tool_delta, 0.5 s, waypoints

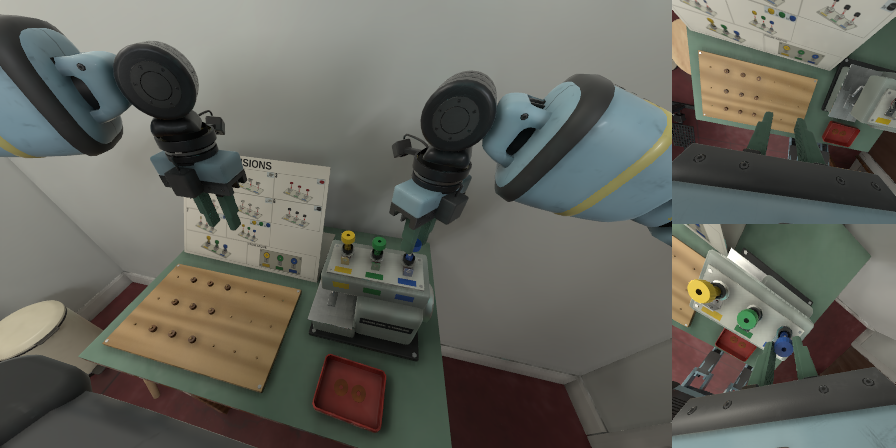R 136 279 271, 0 100 1, 82 0 58, 25. L -197 254 298, 0 100 0, 97 0 -23, 31. Base. Head 13 41. Camera 504, 0 66 75, 100 0 0

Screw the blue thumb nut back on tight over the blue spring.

R501501504500500500494 L501500500501500500500 B500500500 E499500
